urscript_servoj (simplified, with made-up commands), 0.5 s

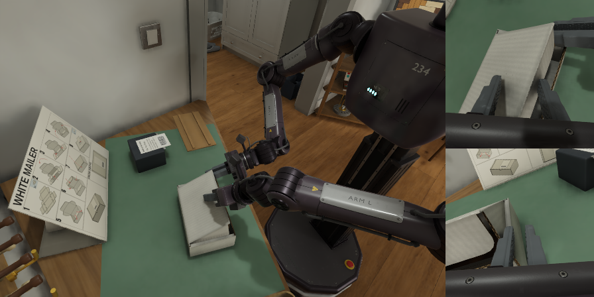R joints 28 41 -88 96 66 -44 -122, 542 -202 855, 93 -19 -32, -27 -93 -24, 14. L joints 73 20 -96 78 -32 -5 -129, 576 -95 895, 30 -61 -74, -95 -12 -29, 47. Torso joints 768. Base. Camera 790 290 1529, -36 -61 -70, -89 45 6
right: servoj([0.4900, 0.7121, -1.5296, 1.6689, 1.1556, -0.7765, -2.1318])
right: rq_move(223)
left: servoj([1.2704, 0.3563, -1.6819, 1.3676, -0.5572, -0.0919, -2.2512])
left: rq_move(147)
set_torso([0.768])
set_base([0.000, 0.000, 0.0000])

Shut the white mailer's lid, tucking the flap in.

right: servoj([0.4893, 0.7135, -1.5304, 1.6668, 1.1286, -0.7889, -2.1261])
left: servoj([1.1976, 0.4307, -1.7413, 1.5091, -0.3387, -0.2498, -2.3727])
left: rq_move(129)
set_torso([0.767])
set_base([0.000, 0.000, 0.0002])
